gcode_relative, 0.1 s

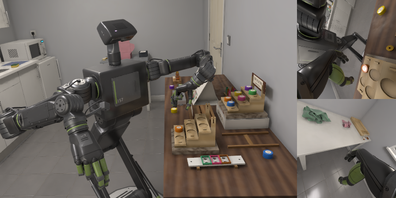R 486 -407 224, 0 1 -100, 99 -15 -1, 63, tips 15 8 124, 24 85 126, 6 86 126, -10 40 67, -21 40 59. L 266 206 186, 4 -40 -92, 99 16 -3, 56, tips 15 -12 124, 23 -82 126, 6 -82 125, -10 -40 65, -21 -40 59. Base. Camera 1047 -660 671, -72 60 -35, 66 75 -7

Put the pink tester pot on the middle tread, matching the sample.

T1 G91 G1 X0.0 Y0.0 Z0.0 A0.0 B0.0 C0.0 S63.1
T2 G91 G1 X1.2 Y2.3 Z5.5 A-0.3 B0.5 C4.0 S55.7
T2 M100 (little) -0.4 1.1 0.8
